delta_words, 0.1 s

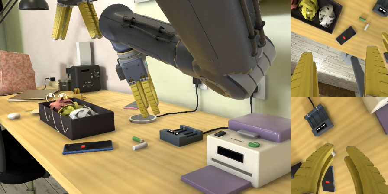R 8 201 820, 29 93 22, -1 23 -97, 29. L -205 10 951, 0 100 0, 91 0 -41, 110. Camera 337, -1 20 98, 100 3 0

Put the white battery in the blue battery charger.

R left 19 down 36 away 29 tipnear 3 ccw 17 tipright 7 close 1 L right 0
